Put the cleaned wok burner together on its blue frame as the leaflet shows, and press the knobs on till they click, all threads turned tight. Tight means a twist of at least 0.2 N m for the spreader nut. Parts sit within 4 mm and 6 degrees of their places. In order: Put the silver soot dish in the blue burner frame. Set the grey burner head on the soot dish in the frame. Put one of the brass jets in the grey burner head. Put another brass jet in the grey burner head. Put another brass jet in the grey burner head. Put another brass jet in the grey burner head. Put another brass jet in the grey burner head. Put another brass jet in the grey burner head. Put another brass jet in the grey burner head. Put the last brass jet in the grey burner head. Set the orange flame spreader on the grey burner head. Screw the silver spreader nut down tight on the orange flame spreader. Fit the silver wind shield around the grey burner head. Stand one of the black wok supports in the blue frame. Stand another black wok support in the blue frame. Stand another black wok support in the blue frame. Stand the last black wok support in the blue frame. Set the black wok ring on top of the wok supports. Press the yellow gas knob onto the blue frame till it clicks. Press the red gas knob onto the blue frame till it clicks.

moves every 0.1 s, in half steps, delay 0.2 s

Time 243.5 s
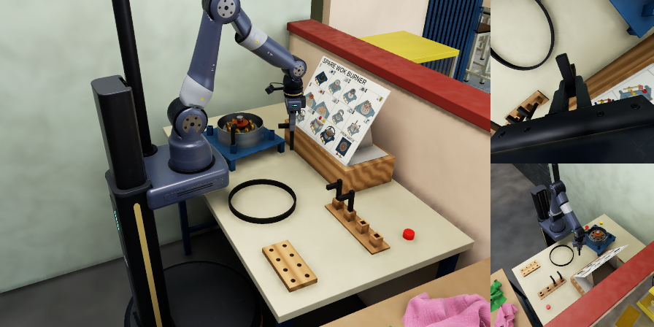C532 R533688617501600500504500600014e477573589

R465502602502512502500
R465504602500512502500
R465506600500512500500
R468508594502512500500
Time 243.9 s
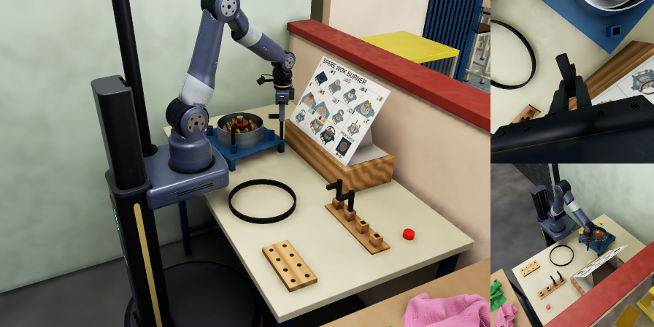C532 R526689636500600500512500599014e477575598

R472510584502510502500
R480514562502508502500
R488514538502504500500
R494508516502502500500
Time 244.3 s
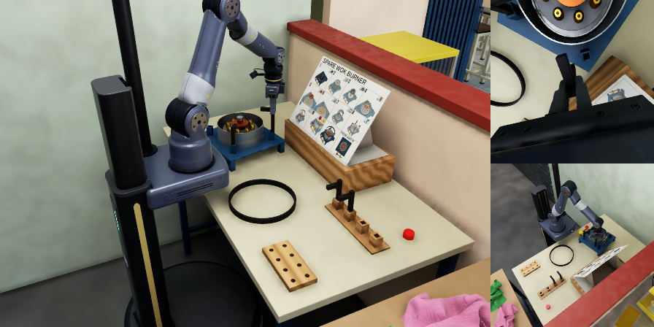C532 R519693655499600500520500598014e477578608

hold
hold
hold
hold
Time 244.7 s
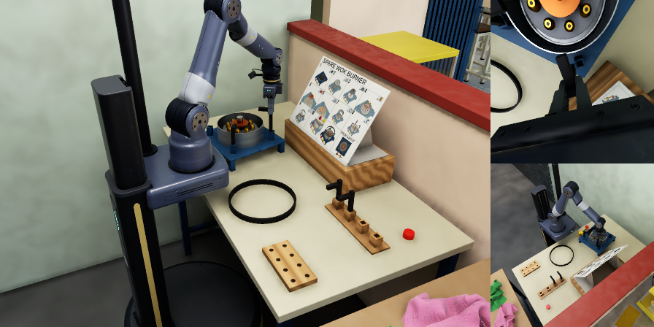C532 R519693656499600500521500598014e477579609

hold
hold
R502496496
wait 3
R500500508
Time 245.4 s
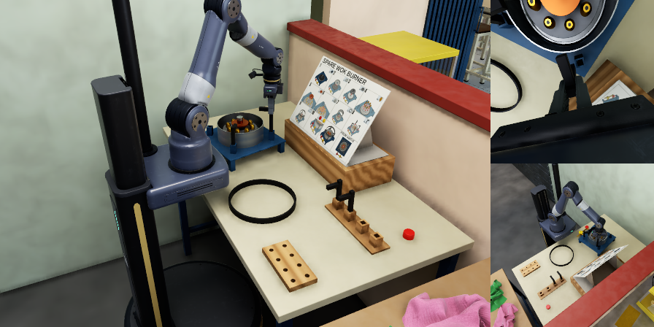C532 R519693656499600500521500598014e477579609

R502502518
R504502522
R504502518
R502506510502500502500
R500510502
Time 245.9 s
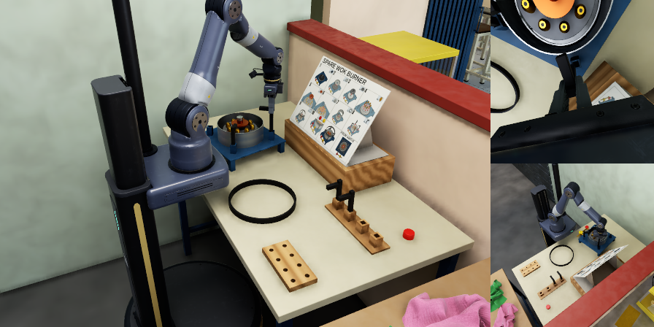C532 R520694660499600500520500598014e479581612

R500512498
R498512498
hold
hold
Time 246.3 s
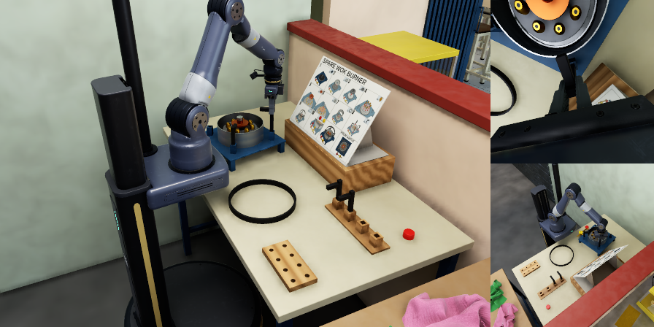C532 R520697661498600501521499598014e480582613

hold
R500510498
R500524498
R500530498
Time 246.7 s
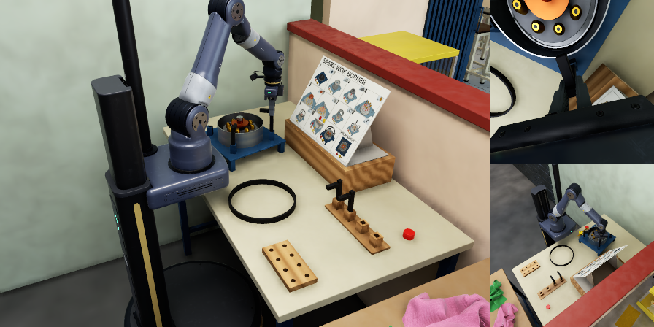C532 R520698661498600501520499598014e481583614

R498530496
R498522496
R500512498
hold
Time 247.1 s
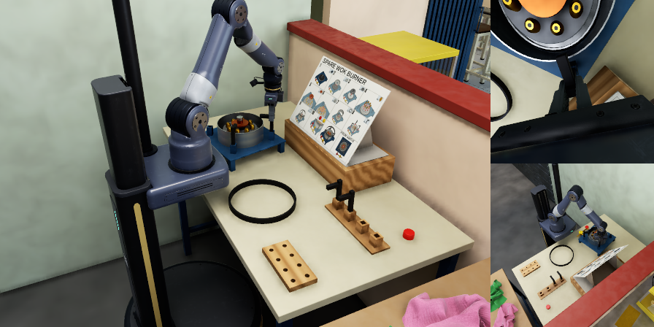C532 R520705661499600501521499598014e483585617

R500500498
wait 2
R500502498500500498512
hold
R500500498500500500500
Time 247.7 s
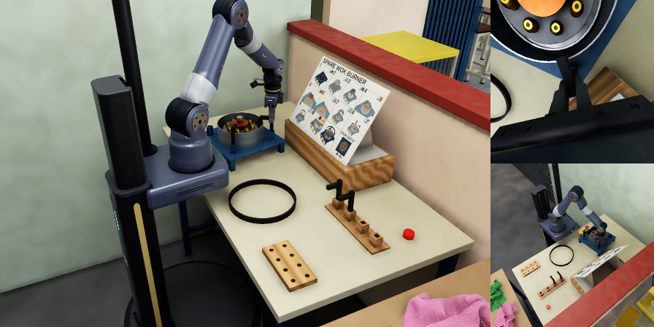C532 R520705661498600501521499598014e483586617

hold
hold
hold
R498480498
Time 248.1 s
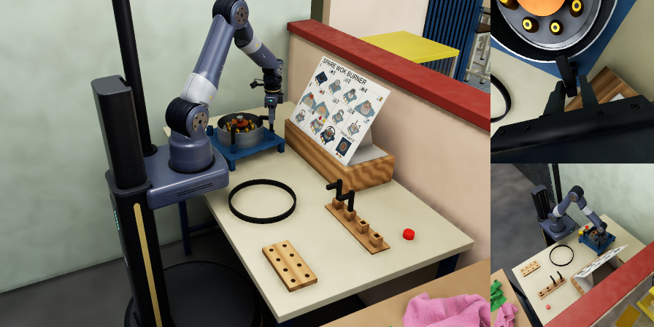C532 R520706661499600501521499598026e483586617

R498460498
R500446498
R504440492500498500500
R516444466500494500500
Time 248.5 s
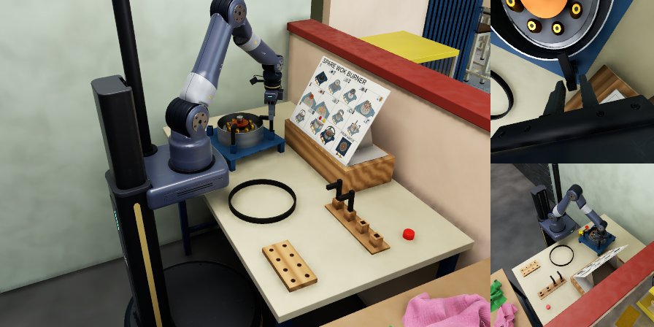C532 R520698661499600501520499598026e480583614

R530452436500492500500
R540468414500490500500
R544486406500486500500
R544498406498486500500
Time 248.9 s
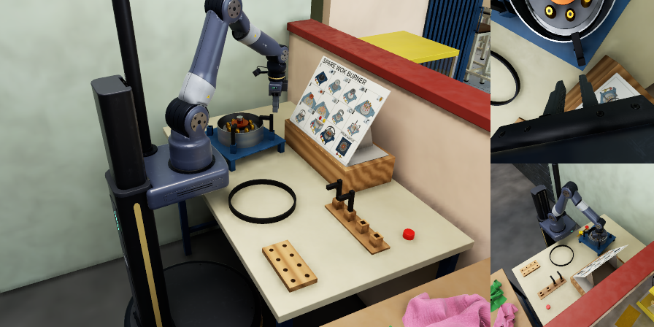C532 R527688647499600501513499599026e478577604

R546502404498486500503
R546506404500486500500
R546506404500486500500
R545506402498486500500
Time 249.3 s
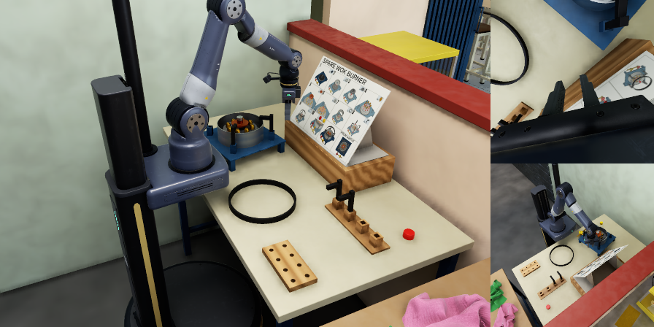C532 R536689629499600501504499600029e482576596

R545508402498486500500
R546508404498486498500
R546506406500486498500
R546506404500486500500
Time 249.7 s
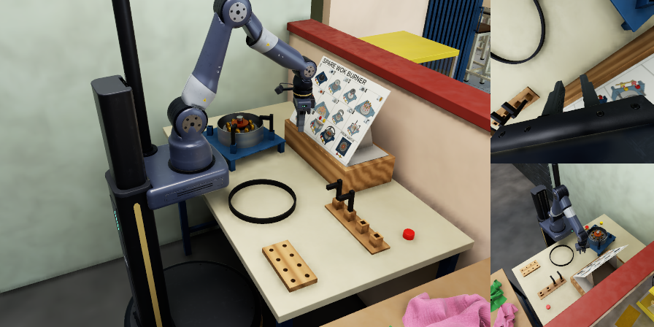C532 R546691608499600501493499600029e487577588

R546506404498488500500
R546506404498486498500
R544506406500486498503
R544508406500486500500
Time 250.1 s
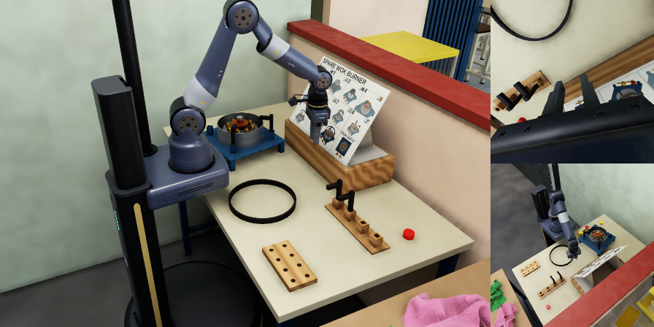C532 R557692588499600500483499598029e493579580

R544508406498488500500
R544506406498488498500
R544508406500486498500
R544512406500486500500
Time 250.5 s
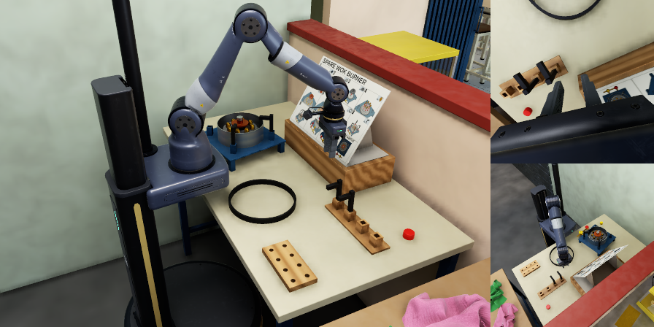C532 R567694567500600500473500596032e500584571

R544518408498486500500
R540528418498488500500
R532534430500490500500
R520536454500494498500
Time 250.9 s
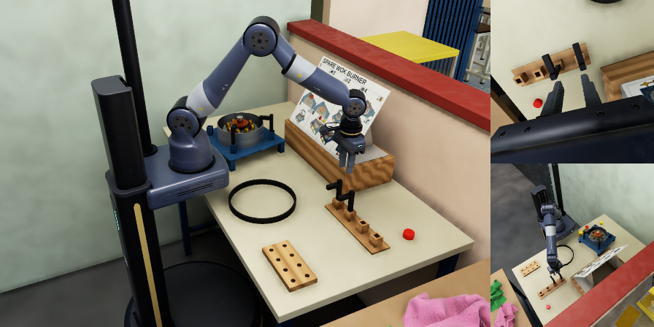C532 R577698548499600500463499593032e509592561

R508532478
R502518494
hold
hold
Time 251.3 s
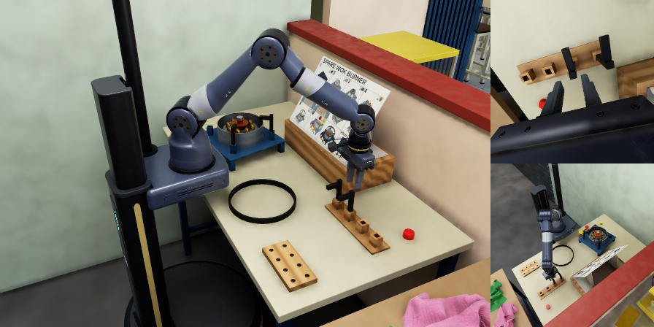C532 R580705541500600500460499592032e513598557

hold
R498498502
hold
R496498504
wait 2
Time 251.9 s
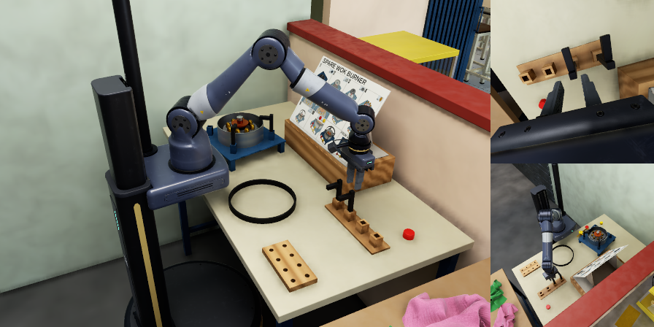C532 R580704541500600500460500592032e513598558

hold
R498516500500500498500
R496534500502500494500
R496544500
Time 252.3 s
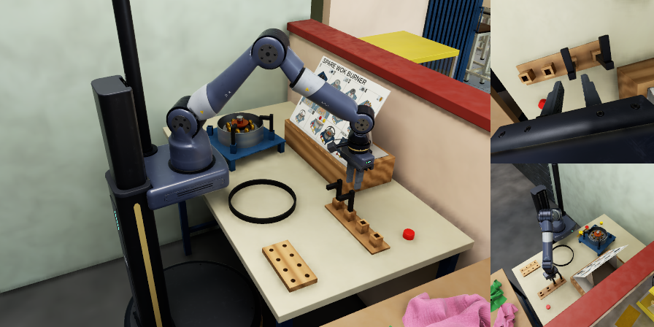C532 R580706542501600500460500592032e513598558

R498542500
R500540502
R500530502
R498516500
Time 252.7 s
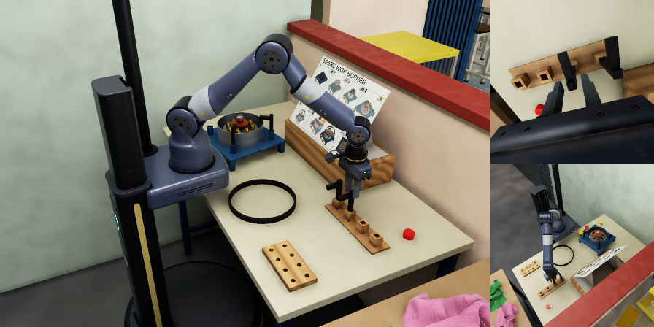C532 R580716542502600501460500592032e516602556

hold
R498500500
R498500500500500500468
hold
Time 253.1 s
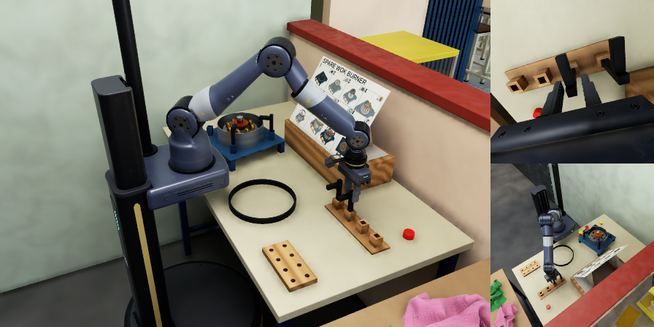C532 R580718542503600501460500592032e517603556

R498498500
hold
hold
hold
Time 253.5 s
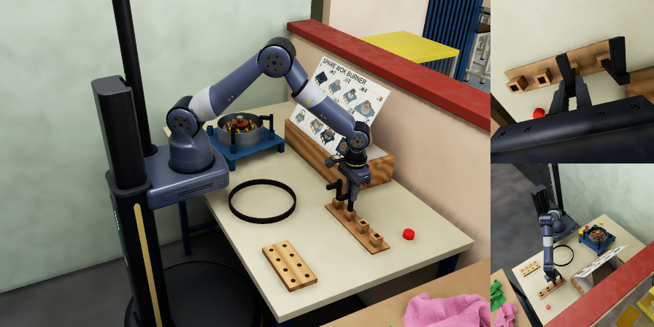C532 R580718542503600501460500592014e517603556

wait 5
R498498498
hold
hold
R498498500
R498494500
R498478500
R498458500
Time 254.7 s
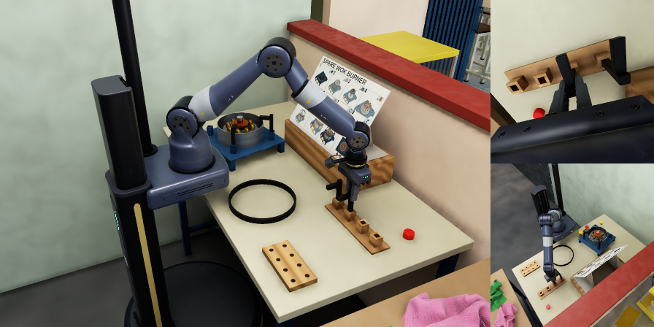C532 R580717541503600501460500592014e517603556

R498444500
R498436500
R494422506500498500500
R488410514500494500500
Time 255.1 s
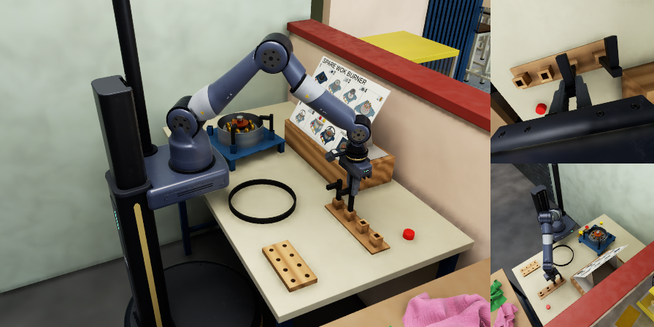C532 R579709541503600501460500592014e513598557

R474410530500484500500
R458418544500476500500
R446434558500470500500
R440454566500466500500
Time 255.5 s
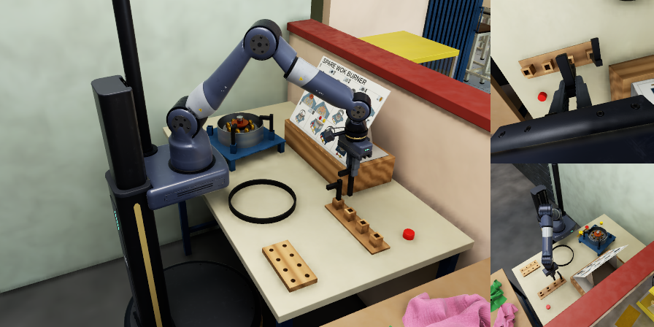C532 R575690546503600501453500588014e502586562

R436470570500464502500
R436482570500462502500
R438488570500462502500
R438490570500464500500
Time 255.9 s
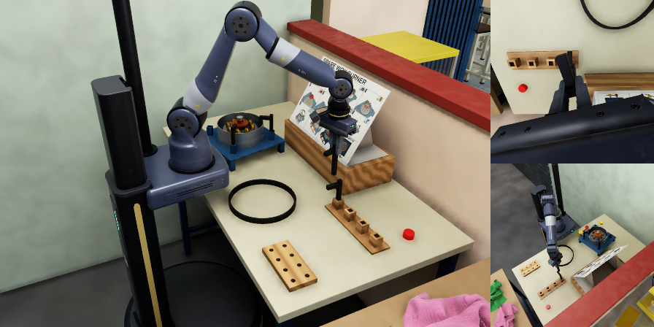C532 R562682560502600501432500573014e489577569

R436490570500464500500
R436492570500464502500
R436492570502464502500
R438492570502464500500
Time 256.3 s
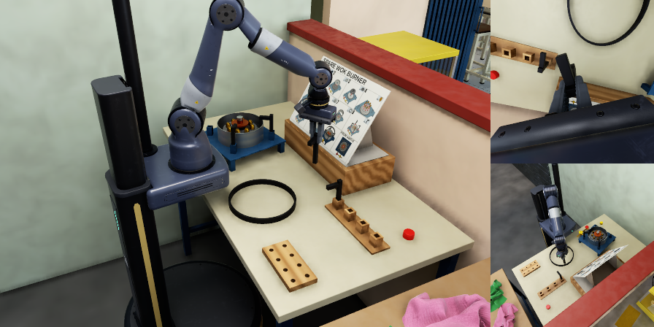C532 R549680576502600501414501552014e478572575

R438490568500464500500
R438490570500462502500
R438492570500464502500
R438492570500464500500
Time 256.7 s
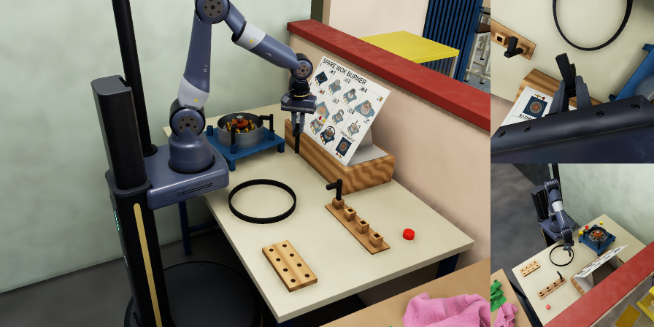C532 R535679591501600501403501526014e467569579

R438490568500464500500
R438490568500464502500
R438492570502464502500
R438492570502464500500
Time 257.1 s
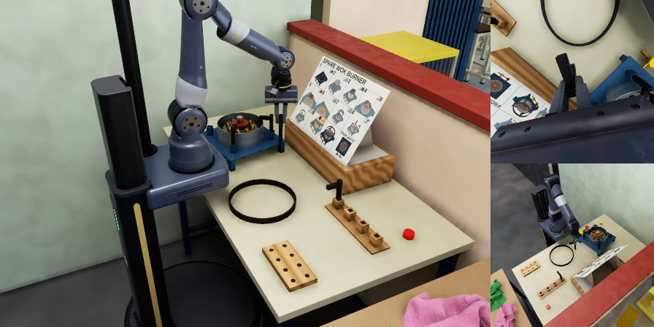C532 R521677606501600501400501499014e459567580

R438492570500464500500
R440492568500464502500
R440492570500464502500
R438490572502464500500
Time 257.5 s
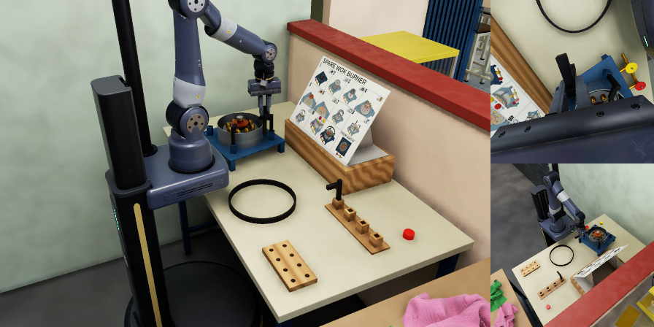C532 R507676621500600501404501471014e453567580

R438490572502464500500
R438492570500464502500
R438492570500464502500
R440492570502464500500
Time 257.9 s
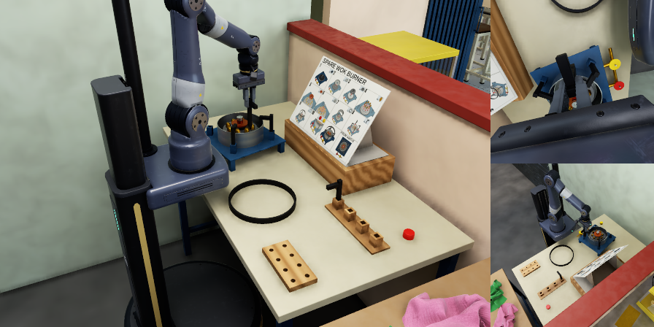C532 R493674636500600501416501446014e452567583

R440492572502464500500
R438492572500464502500
R438492572500464502500
R438494572500464500500
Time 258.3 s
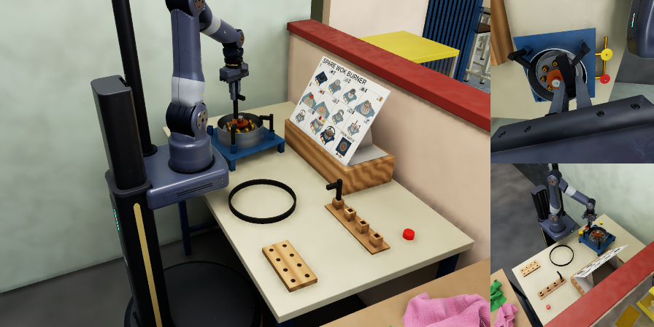C532 R480673651500600500434501425014e452567588

R440500570502464500500
R440510568502464500500
R440528568500464500500
R446548564500468500500
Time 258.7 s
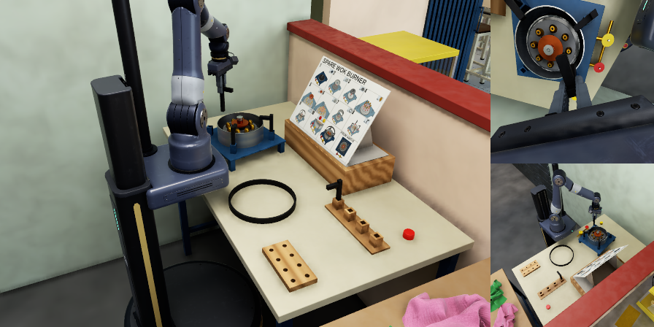C532 R464674668500600500460501408014e451570599

R460566548502476502500
R474574528502484502500
R488562512500492500500
R496542504
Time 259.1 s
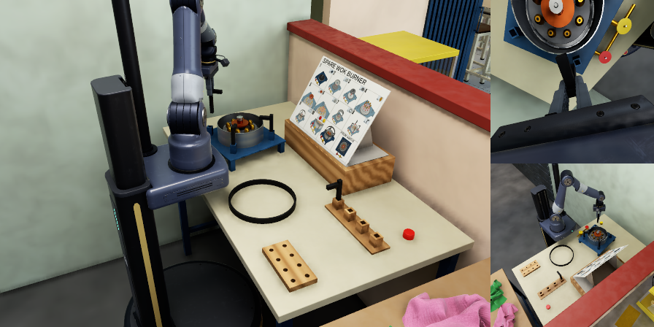C532 R455685678500600500477500403014e450575614

R500520500
hold
hold
hold
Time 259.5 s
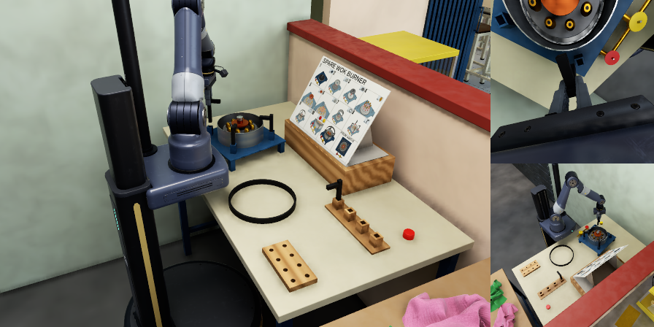C532 R454693680500600500479500402014e450577618

hold
R502498498
R504498496
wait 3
R496500488500498500500
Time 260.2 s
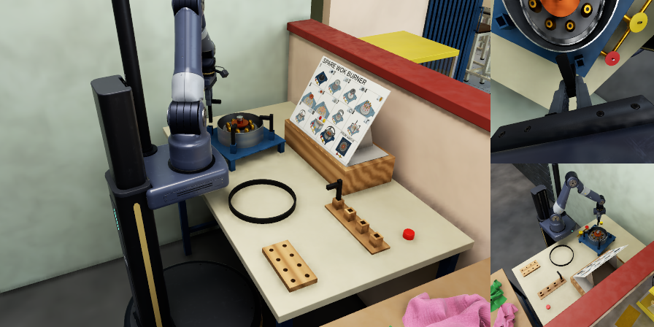C532 R455693679500600500479500402014e450577618

R494502478
R494502474
R494502478
R496506486500498498500
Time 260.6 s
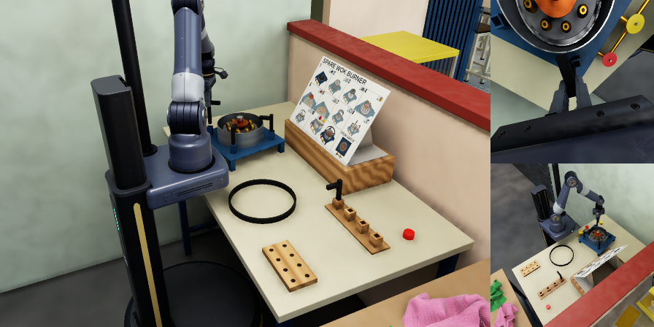C532 R454694676500600500480500402014e449576616

R500512494
R502514498500500500500
R502512498
hold
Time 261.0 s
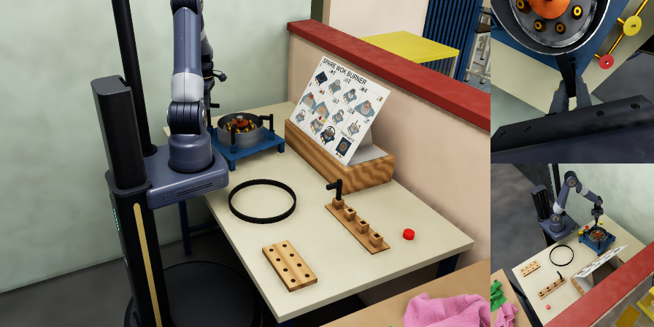C532 R453696675501600500481500402014e449577617

hold
hold
R500510498
R500524498
R500532498
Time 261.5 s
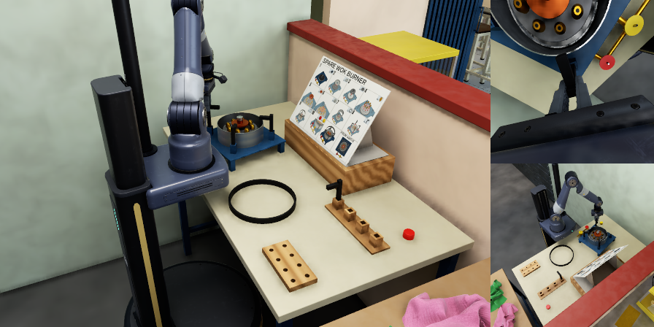C532 R453698675501600500480500402014e449577618

R500528498
R500520498
R500512498
hold
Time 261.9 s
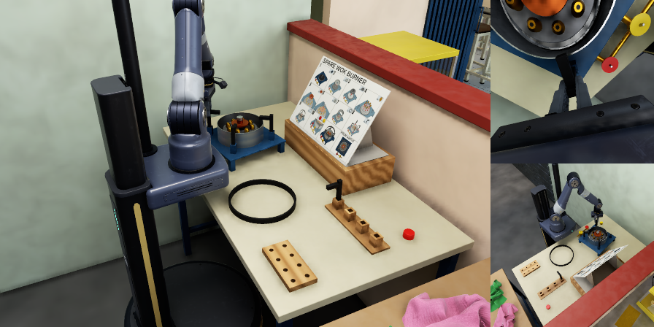C532 R453704674501600500480500402014e449580623

hold
R500500498500500500512
hold
hold
